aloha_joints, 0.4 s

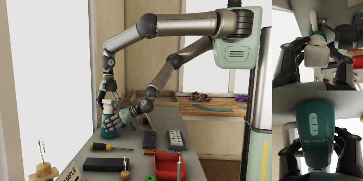R joints 63 -19 -125 46 -12 -55 40, 664 200 71, 88 14 -45, -15 99 0, 72, tips 0 -47 145, 23 47 146, 0 43 147, -23 36 146. L joints 92 19 -111 59 -73 12 128, 656 199 166, 0 0 -100, -100 6 0, 54, tips 0 34 145, 23 -29 147, 0 -37 147, -23 -28 146. Torso joints 891. Base. Camera 224 1163 436, 28 -95 -17, -96 -28 0
[1.598, 0.339, -1.944, 1.027, -1.269, 0.202, 2.230, 0.42, 0.000, 0.034, 0.145, 0.023, -0.029, 0.147, 0.000, -0.037, 0.147, -0.023, -0.028, 0.146, 1.105, -0.335, -2.174, 0.806, -0.201, -0.958, 0.693, 0.57, 0.000, -0.047, 0.145, 0.023, 0.047, 0.146, 0.000, 0.043, 0.147, -0.023, 0.036, 0.146, 0.891, 0.000, 0.000, 0.000]

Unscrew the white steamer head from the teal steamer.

[1.604, 0.335, -1.954, 1.028, -1.269, 0.209, 2.302, 0.46, 0.000, 0.037, 0.145, 0.023, -0.033, 0.147, 0.000, -0.040, 0.147, -0.023, -0.031, 0.146, 1.104, -0.338, -2.173, 0.803, -0.205, -0.960, 0.691, 0.46, 0.000, -0.005, 0.134, 0.023, 0.016, 0.142, 0.000, 0.015, 0.142, -0.023, 0.017, 0.142, 0.890, 0.000, 0.000, 0.000]
